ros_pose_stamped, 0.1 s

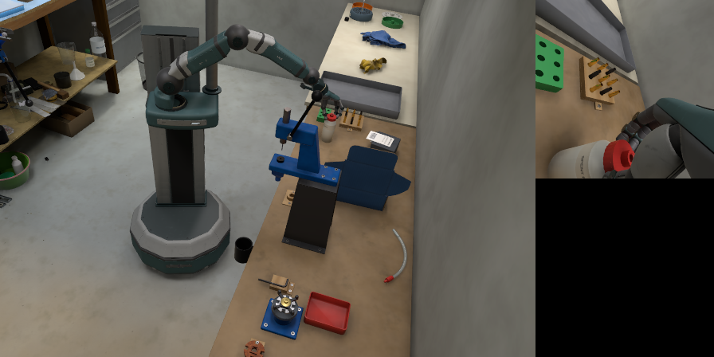R 67 721 130, 26 13 -96, -34 94 3, 37, tips 14 19 124, 21 70 125, 3 72 124. Base. Camera 1679 179 1169, -74 13 -66, 9 99 9
pose: {position: {x: 0.0674, y: 0.7207, z: 0.1301}, orientation: {x: -0.169, y: 0.974, z: 0.040, w: 0.143}}
gripper: {position: 0.0365}
thumb: {thumb_x: 0.0140, thumb_y: 0.0193, thumb_z: 0.1241}
index: {index_x: 0.0214, index_y: 0.0698, index_z: 0.1248}
middle: {middle_x: 0.0030, middle_y: 0.0718, middle_z: 0.1243}
base: {forward: 0.0000, left: 0.0000, turn_left: 0.000}

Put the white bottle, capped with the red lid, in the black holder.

pose: {position: {x: 0.0683, y: 0.7201, z: 0.1170}, orientation: {x: -0.170, y: 0.975, z: 0.032, w: 0.141}}
gripper: {position: 0.0218}
thumb: {thumb_x: 0.0195, thumb_y: 0.0630, thumb_z: 0.1072}
index: {index_x: 0.0201, index_y: 0.0432, index_z: 0.1151}
middle: {middle_x: 0.0043, middle_y: 0.0580, middle_z: 0.1204}
